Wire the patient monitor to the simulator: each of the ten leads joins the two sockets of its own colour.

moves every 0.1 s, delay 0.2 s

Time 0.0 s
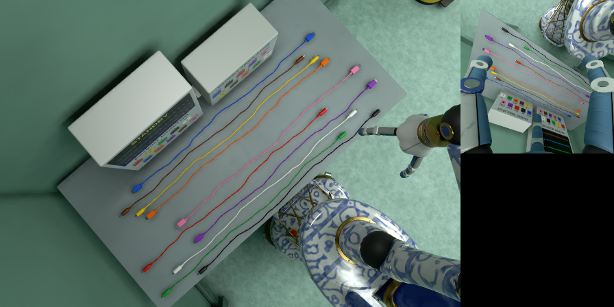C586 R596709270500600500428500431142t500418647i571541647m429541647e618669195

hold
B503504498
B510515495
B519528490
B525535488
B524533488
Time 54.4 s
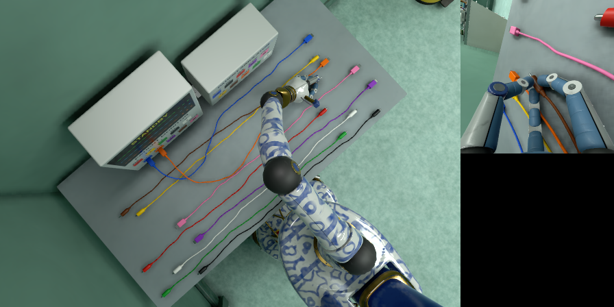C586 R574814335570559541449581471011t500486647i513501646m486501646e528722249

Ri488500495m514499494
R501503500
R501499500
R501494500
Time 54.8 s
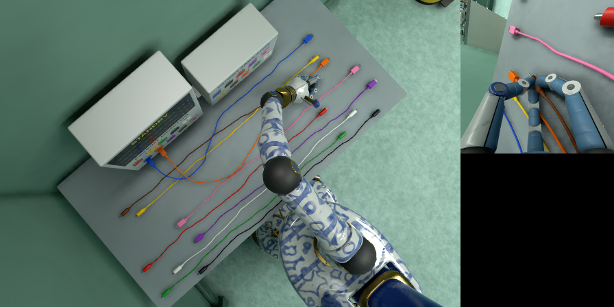C586 R574815335570559541449581471009t500487646i512500645m487500645e528722249

R501490500
R501488500
R501488500
R500492500
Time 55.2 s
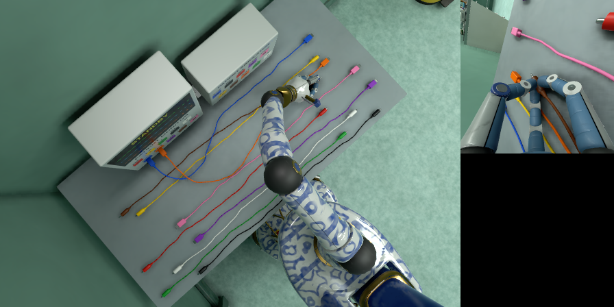C586 R574813335570559541449581470006t500491645i512503646m488503646e529720249

hold
hold
hold
hold
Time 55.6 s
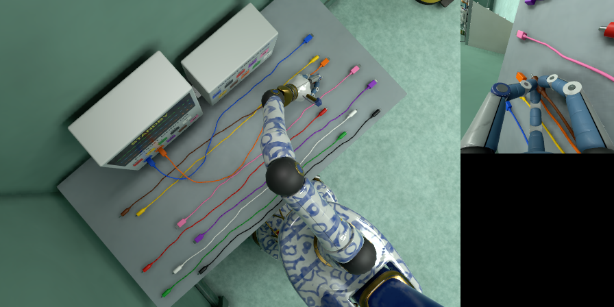C586 R574809335570559541449581470006t500492644i512503646m488503646e530718248

R500494500
R499487501500499500500
R498476502500497500500
R496469502500495500500
R488470499500490500500
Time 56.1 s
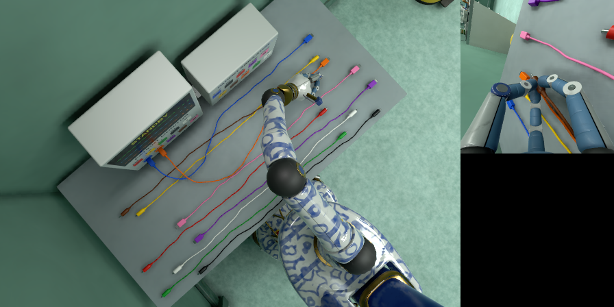C586 R574806335569559542450581470006t500492644i512503646m488503646e530716248

R481477495501484499500e492479473
R475487492501481499500e486486470
R474495491500481499500e484492472
R474499491500481499500t500504498e482497472
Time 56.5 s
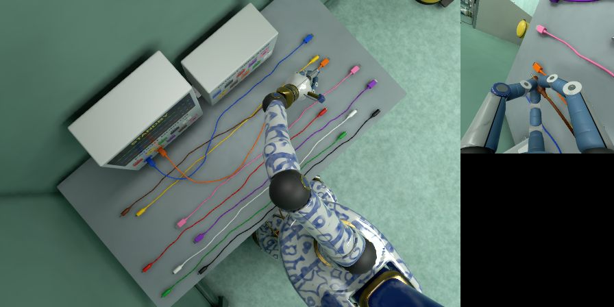C586 R568795334561558554456581462006t500492644i512503646m488503646e530706240

R474500491501481500500
R474501490501480500500
R475501490500480499500
R475502490500481499500
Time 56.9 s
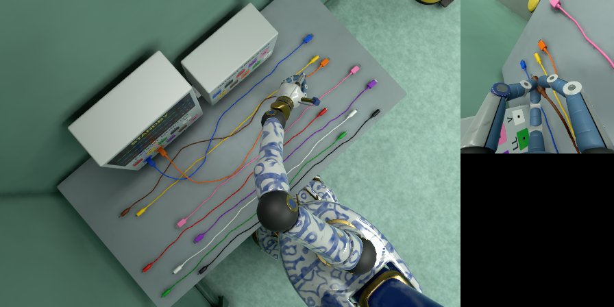C586 R556794331544558569468582452006t500492644i512503646m488503646e523705228

R475501490500481499500
R475499490500480500500
R477498491501480500500
R480499492501480500500
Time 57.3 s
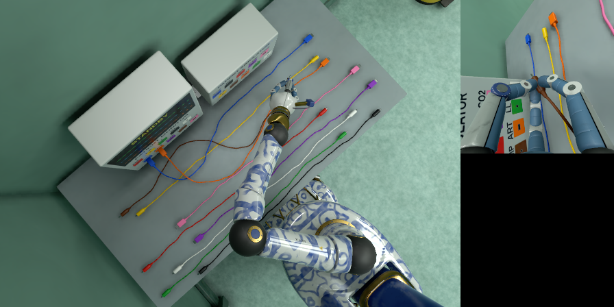C586 R546795328524557578484582445006t500492644i512503646m488503646e506723210

R482501492501480500500
R483500491501479501500
R484500491501479501500e498525500
R485500491501480500500e500521504
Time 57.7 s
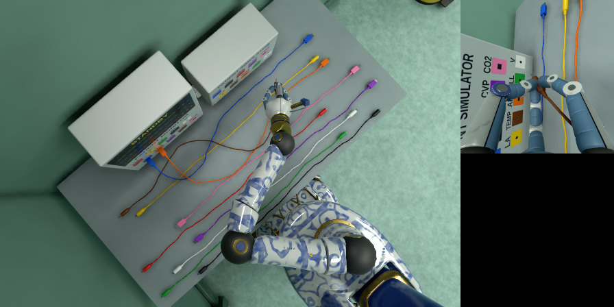C586 R537794324500557582500582443006t500492644i512503646m488503646e501742201

R485501492500481500500e500515507
R485501492500480501500m513496494
R485501492500480501500
R485502492500480501500
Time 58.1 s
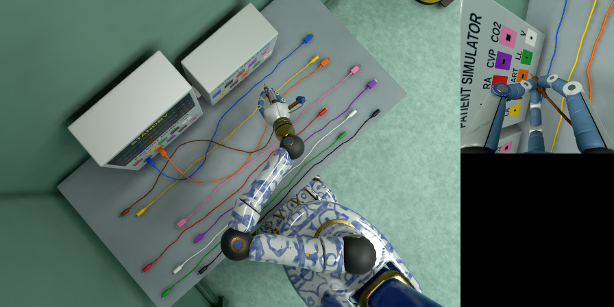C586 R529794321477556580516583447006t500492644i512503646m488503646e500751201

R484501493500480500500e503505518
R484502494500480501500e503506519
R484505496500481501500e504508520
R483513503500486501500
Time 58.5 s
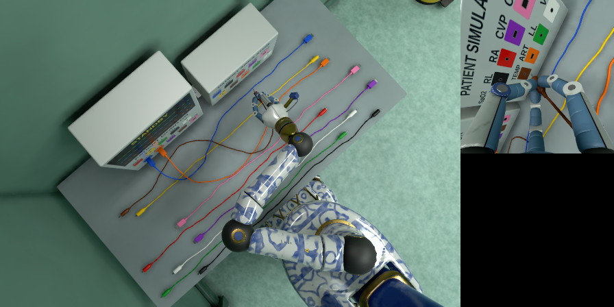C586 R522794317457555572529583453006t500492644i512503646m488503646e501753207

R483521510500492500500
R486521511500496500500
R491515509
R496507505
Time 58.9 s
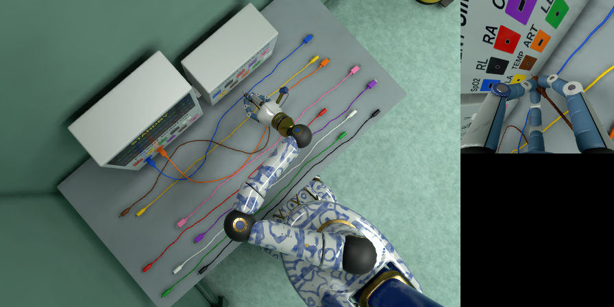C586 R514800319443555561538584460006t500492644i512503646m488503646e502757213

hold
hold
R498499502500502500500t500505497i486496493m515495492e499504496
R495499504500503500500t500507497i484495492m517494491e499501496
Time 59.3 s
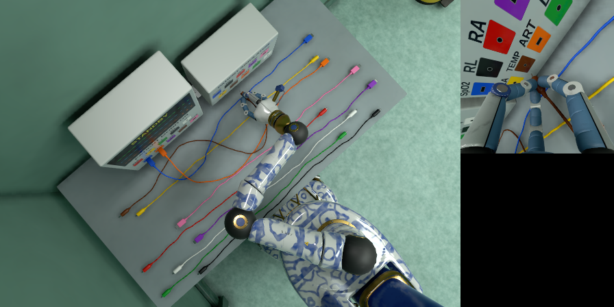C586 R512803320442555561538584461006t500492644i512503646m488503646e503758215

R494499505501503500500e499500496
R494498506501503500500e499499496
R495499505m517494490
R496499504i483495491
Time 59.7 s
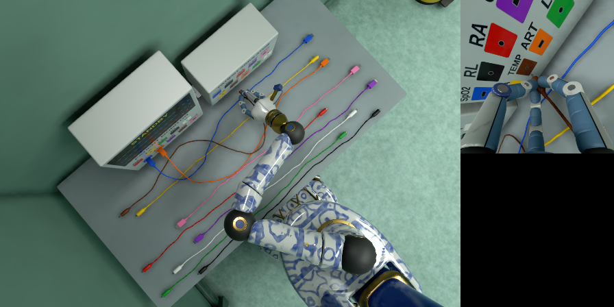C586 R510803322445554563536584460006t500493644i512503646m488503646e503759214

R496500504
R496499504
R497499504
R497499504
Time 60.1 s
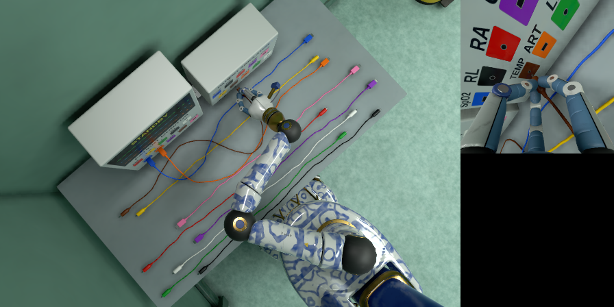C586 R508802324445554564536584459005t500493644i512503646m488503646e503758213

R497499504
R498498503
R498498503
R498499503
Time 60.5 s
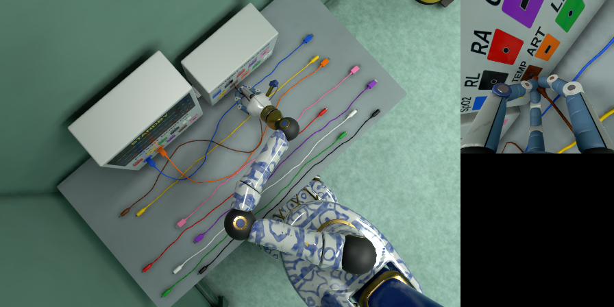C586 R507802326445554564536584459005t500493644i512503646m488503646e503758214

R498500503
R497500503m517494491
R496501504
R497501504t500505497e501502503
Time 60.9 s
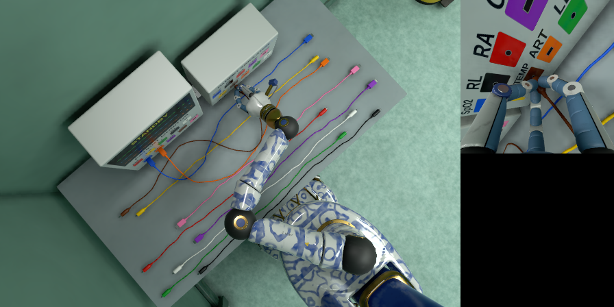C586 R506802327445554564536584459005t500493644i512503646m488503646e503757215

Ri484494491e501504502
R498500502
hold
hold
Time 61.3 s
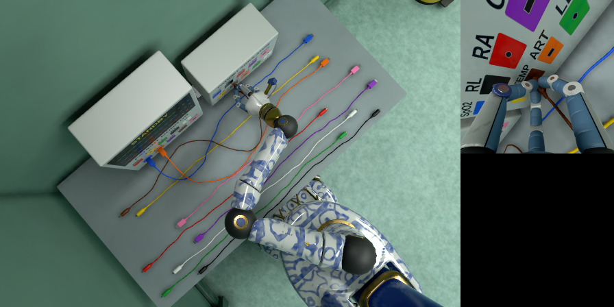C586 R506802327445554564536584459005t500494644i512504646m488504646e503758215

R499500501t500503498i487495494m513495493
R500500500t500501499i496498498m505498498
R500500500t500499500i501500500m499500500
R500500500t500499500i501501500m499501500
Rt500498500i501501500m499501500
Rt500497500i501501499m499501499
Rt500494501i503503500m497503500
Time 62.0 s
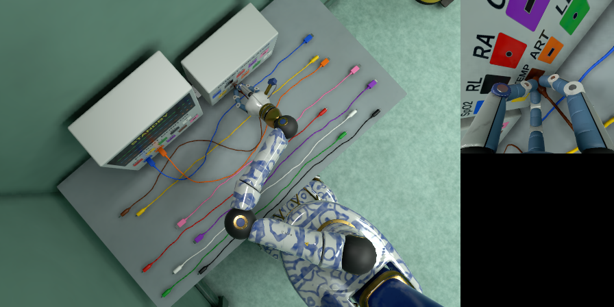C586 R506802327445554564536584460008t500492644i514504647m486505647e503758215

Rt500493502i503504500m497504500
Rt500494502i502503500m499503500
R501500499500500501500t500496501i500502500
R503502496504500504500t500497501
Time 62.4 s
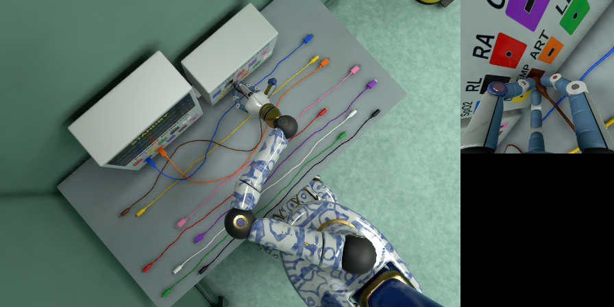C586 R506802327445554564536584460016t500487645i516507646m484507646e503758215

R508503494507501507500t500499500i500501500e499503496
R512504496508502508500i499500500m501500500e503458513
R514510497507502507500e520403542
R509509496506501506500e554377570
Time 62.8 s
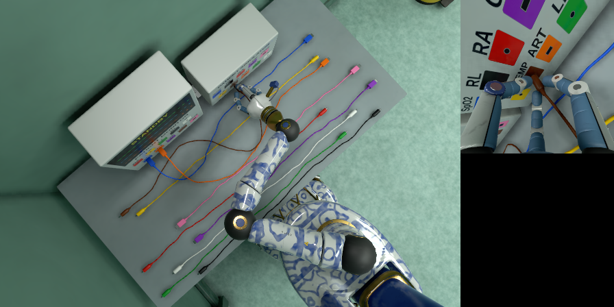C586 R507802326443548567532588464020t500483646i516509646m484509646e503759214

R505513494504500504500t500504500i496498500m504498500e582398582
R502510494504500503500e598434579
R496494499506499504500i496498500m504498500e593460560
R495486503505498503500t500504500i496498500m504498500e559479531
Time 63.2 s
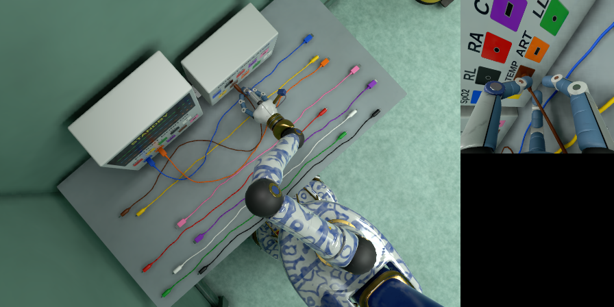C586 R511808323441537572523593470018t500484646i515508646m485508646e521718239

Rt500503501i496498500m504498500e523493511
R499500500t500504501i496498500m499500500
R500499500t500504500i496498500m498500500
R499498501t500499500i496498500
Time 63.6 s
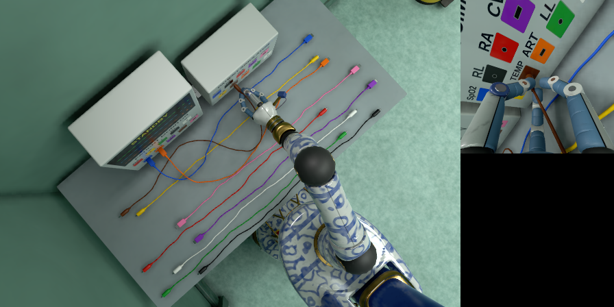C586 R509805323439530574519595477008t500489646i510506646m490507647e546708255

R498497502i496497500
R498497503i496497500m500499500
R498498503i495497500
R497499503i495497500
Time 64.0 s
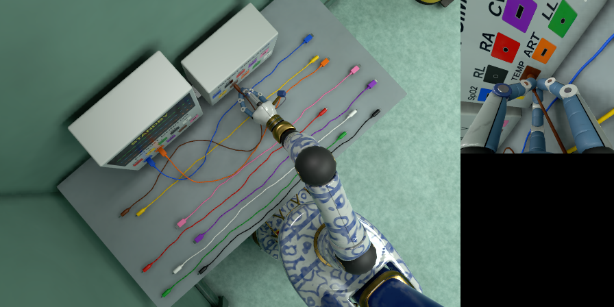C586 R509805323439531573519595476006t500489647i506504647m488508647e547707255

R496500504t500507497i492496495m508493496
R495500505t500515492i483491486m517487488
R494499505t500522487i476486477m526482480
R494499505i477486479m522482482e502501502
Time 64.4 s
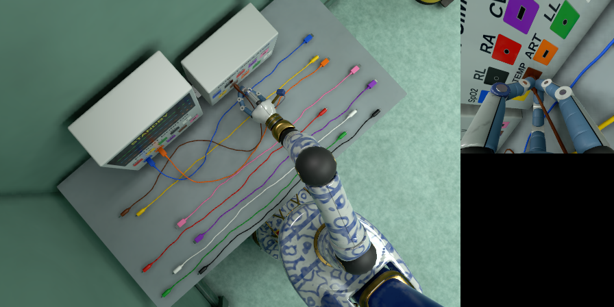C586 R508804324439531573520595476004t500488647i503501648m488509647e547707255

R493499504t500517489i479487482m516485487e504500502
Rt500518489i478487481m515484487
Rt500501501i502501502m494496504
R497499500t500503501m495495504
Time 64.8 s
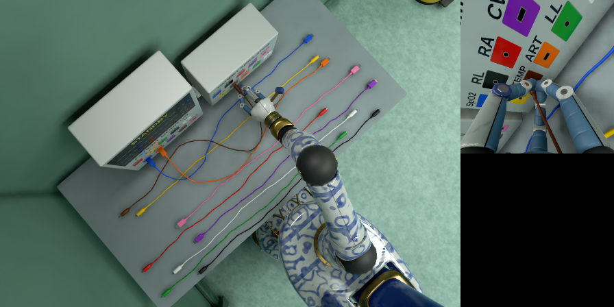C586 R507805326439531573520595476000t500491646i501501645m498509643e547708255

Rm495494503
Rt500506499i501500500m497492502
Rm498491502
Rt500509495i492496494m501489497
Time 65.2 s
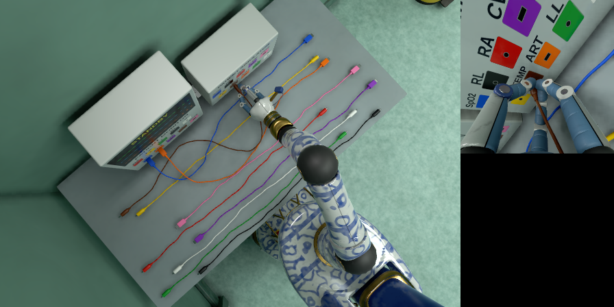C586 R507804326439531573520595476001t500490648i504502647m498511645e548708255

R499500500t500517490i481490486m511483489
Rt500518490i479489485m514484487
R500500500t500509494i489495492m506489493
Rt500495498i504504498m492497499
R499500500t500487500i512509500m484502502
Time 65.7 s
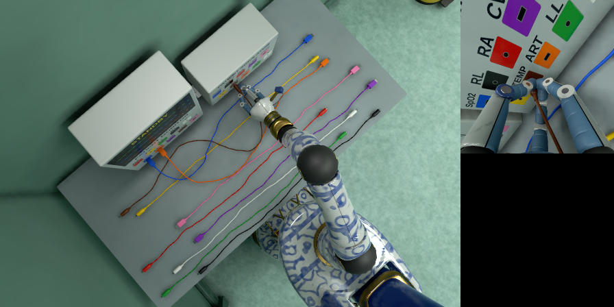C586 R507805326439531573520595476000t500493647i505501647m500510645e548708256

Rt500488500i512509501
Rm485501503
Rm486499503
Rm489496501
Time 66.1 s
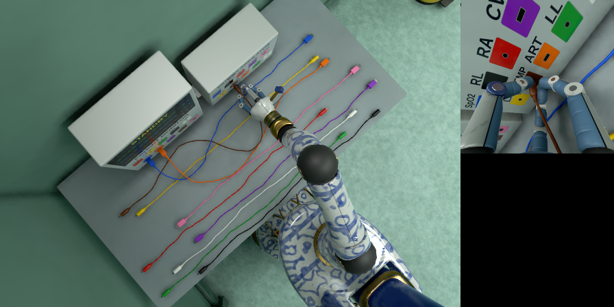C586 R507805327439531573520595476016t500482647i513508646m493513644e548708256

R501500499t500502499i498499499m499495499
R502500498t500506497i492495496m509494496
R504499496t500500501i499499500m502501500
R505499495t500500501i499499499m503500499
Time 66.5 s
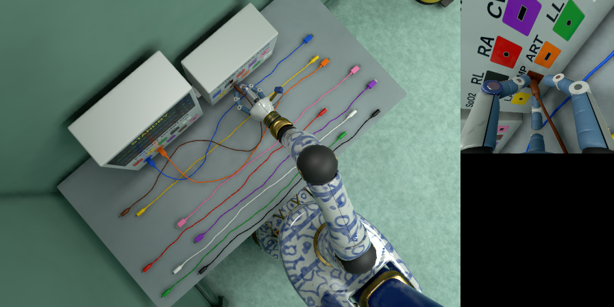C586 R507805326439531573519595476027t500480646i517510647m479510647e548708256

R505499495t500506498i491495496m511494495
R504499495t500500501i502502501m501499500
R503499495t500498501
Ri507504503m497502502
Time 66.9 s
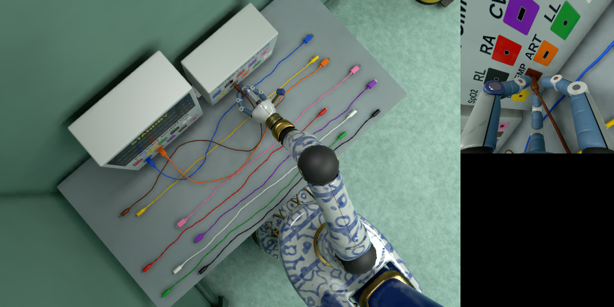C586 R508804324439531573519595476017t500483646i513507645m484509645e548707255

hold
hold
R498503497500499500500t500505500i497498500m503498500
R497505495t500506500m505497500
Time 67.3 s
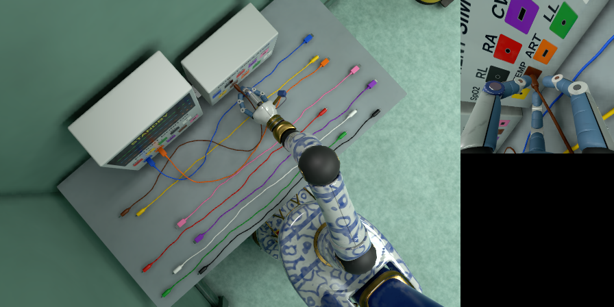C586 R509804323439531573519595476022t500481647i516509646m483510647e548707255

R498504496500499500500t500506500i496498500
R499502498t500506500i496498500m505497500
Rt500506500i496498500m505497500
R499500500t500504500i496497500m505497500
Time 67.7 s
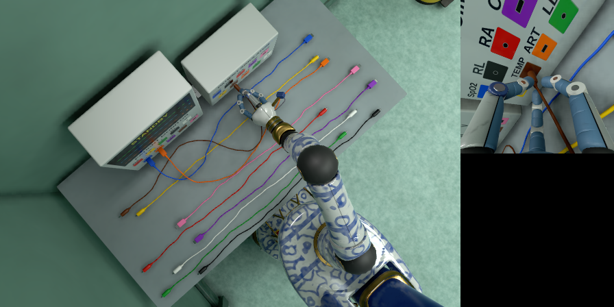C586 R508806322438531572520595476014t500486647i513508646m487508647e548708255

R498500501t500500499i496497500m505497500
Ri496497500m501499499
R497500502i496498500
R496500504t500505498i496498497m506496496
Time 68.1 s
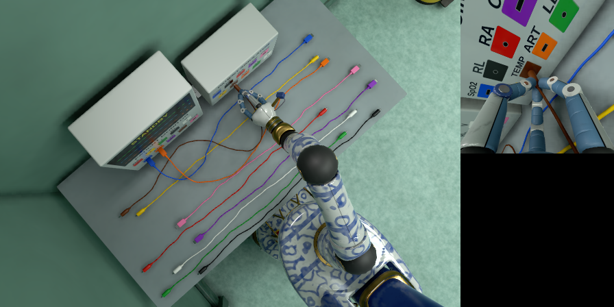C586 R508806322438531572520595477005t500489648i509505647m491505648e548708256

R496500504t500513494i486492490m517491490
R495500505t500519489i478487482m525485482
R494500505t500520488i475485480m527483479
R494501506m527483479
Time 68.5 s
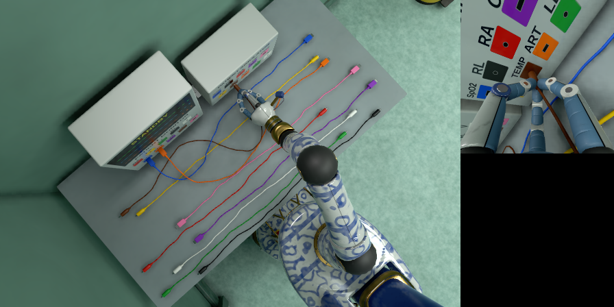C586 R507806322438531572520595477003t500491646i507505646m492505646e547708256

R493501507
R493501506
R494502506
hold
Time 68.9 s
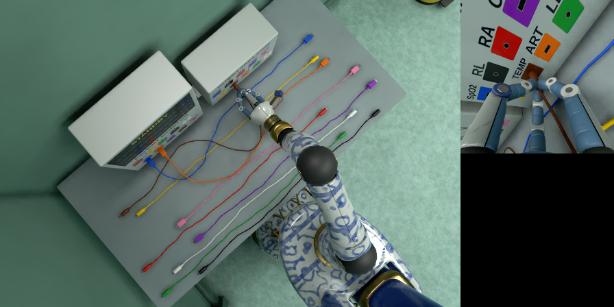C586 R506805323438530572519595477001t500492645i507505646m493506646e547708256

hold
R497501503t500516490i478486483m523484482
R500499500t500508496i488492492m513490491
R501498499t500494501i504502499m496500499
R501497499t500484501i514508500m486506500
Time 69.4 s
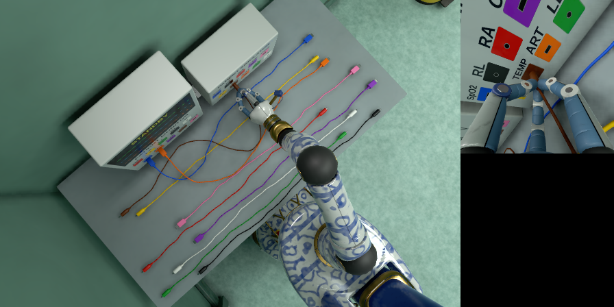C586 R506805323438530572519595477001t500492645i507505646m493506646e547708255

R501497499t500483501i516509500m484508500
R503498497i513507501
R505498495t500496501i505503501m495503501
R508497492t500501500
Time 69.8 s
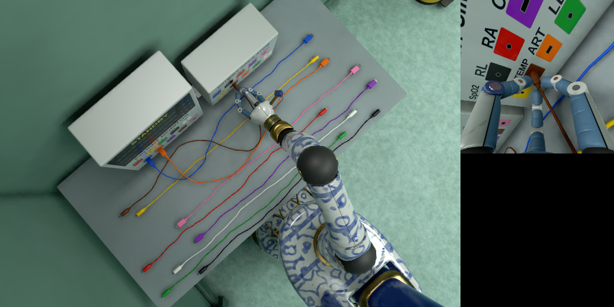C586 R506804323438531572520595477017t500482646i514508645m486508646e548707255

R513494486i499499500m501499500
R520489482i499499500
R525477486499502499500
R529466494499505499500m501500500
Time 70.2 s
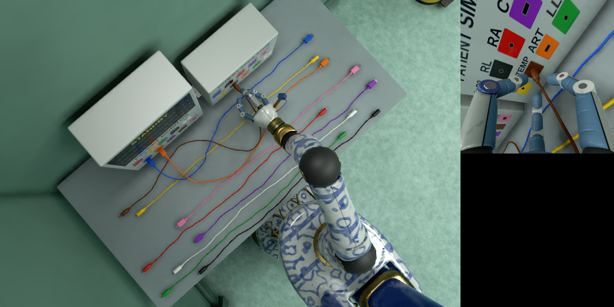C586 R510803319438531572520595476034t500475647i522513646m478513647e549705254

R535467504498509499500
R539477511497512499500
R536491512496513498500e495489485
R529501509497511498500e455507481
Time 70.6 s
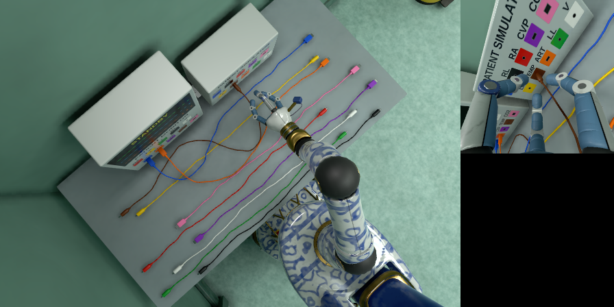C586 R522792316443533576519595474033t500476646i521512646m479512647e556693247

R523504507497509499500e424526473
R522503508498509499500e410546467
R527501511498512498500e409568464
R532500513498515498500e432567472
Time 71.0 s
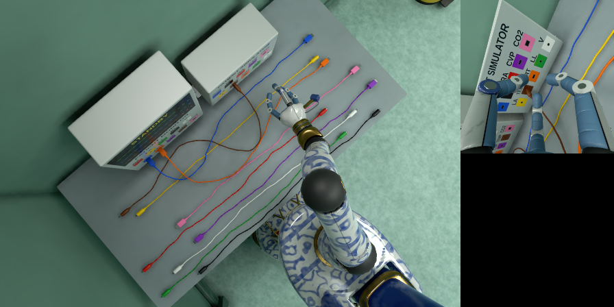C586 R537791321457538582516592465033t500476646i521512646m479512647e542694239

R530501515497517498500e460551482
R530503516496518499500e481528491
R523505517496519499500e491513494
R518505517496519500500e497503496
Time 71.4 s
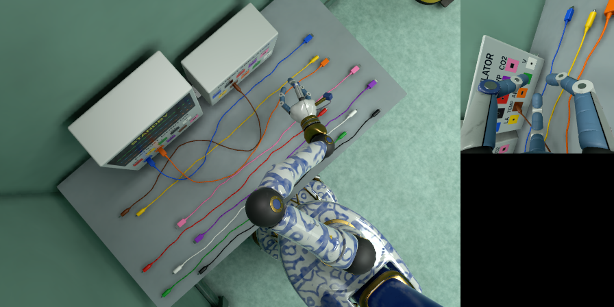C586 R551791326474543587511590458033t500476646i521512646m479512647e516717229

R515505516495519500500e497503496
R515505516495519500500e497505498
R514505516495518500500e498506501
R515505517495518500500e501505506
